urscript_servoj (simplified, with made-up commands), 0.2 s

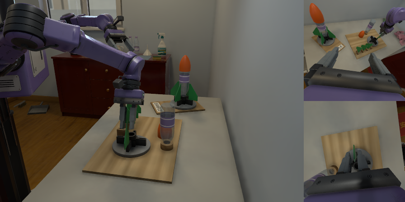R joints 129 48 34 100 -49 -101 -1, 485 -386 123, -15 -38 -91, -93 36 0, 22. L joints 125 59 68 118 103 43 -10, 517 81 309, 41 -68 -61, -81 -58 10, 94. Torso joints 744. Base. Camera 437 -1103 486, 17 92 -36, 98 -18 0
right: servoj([2.2580, 0.8417, 0.5940, 1.7379, -0.8617, -1.7657, -0.0114])
right: rq_move(195)
left: servoj([2.1799, 1.0371, 1.1875, 2.0588, 1.7959, 0.7562, -0.1813])
left: rq_move(0)
set_torso([0.744])
set_base([0.000, 0.000, 0.0000])

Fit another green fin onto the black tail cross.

right: servoj([2.3331, 0.8474, 0.6066, 1.7450, -0.7845, -1.8583, -0.0014])
left: servoj([2.1792, 1.0376, 1.1866, 2.0600, 1.7947, 0.7546, -0.1803])
set_base([0.000, 0.000, -0.0001])
